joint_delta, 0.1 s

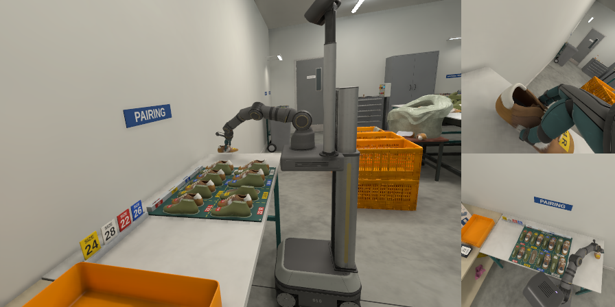R joints 3 70 -39 58 5 35 80, 610 -310 59, 25 0 -97, 1 -100 0, 45, tips 13 8 105, 18 64 105, 3 68 106. Torso joints 586. Base. Camera 92 1368 464, 27 -93 -24, -96 -26 -9

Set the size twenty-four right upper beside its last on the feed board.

R442365508648482469434485t501515499i500492499m500494499 B500500500
